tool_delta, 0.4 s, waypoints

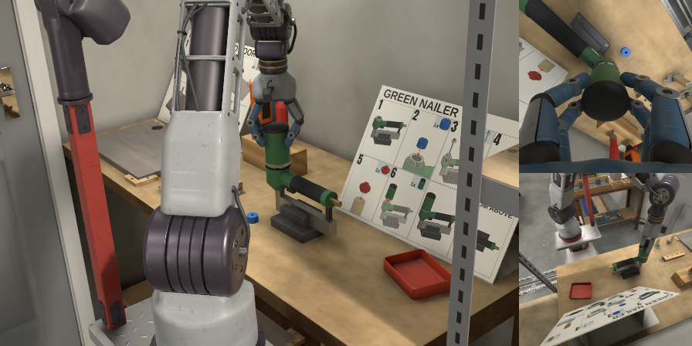R 6 550 1395, 0 100 0, -99 0 15, 37, tips 19 -26 145, 18 27 146, -18 26 146, -18 -26 146. Camera 744, -2 41 91, 100 6 0

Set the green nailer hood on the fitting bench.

R501499494500500393485t499523491i500465485m501467486r500534485
